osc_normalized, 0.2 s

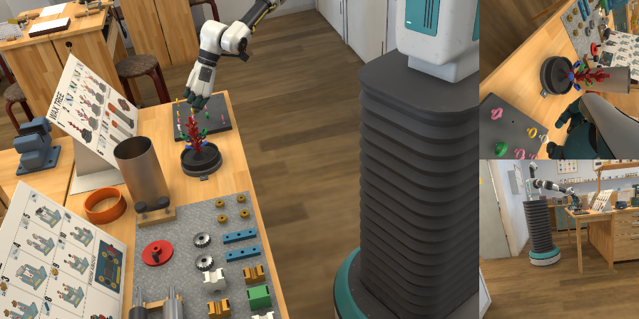R 431 -521 966, 28 -52 -81, 58 76 -28, 13, tips 15 27 124, 15 66 126, 6 43 74, -10 40 66, -21 39 60. Base. Camera 870 633 1657, -34 -72 -60, -83 53 -16

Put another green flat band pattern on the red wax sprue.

[-0.121, -0.181, -0.079, 0.168, 0.179, -0.002, 0.72, 0.000, 0.000, 0.000, 0.000, 0.000, 0.000, 0.000, 0.000, 0.000, 0.000, 0.000, 0.000, 0.000, 0.000, 0.000, 0.000, 0.000, 0.000]
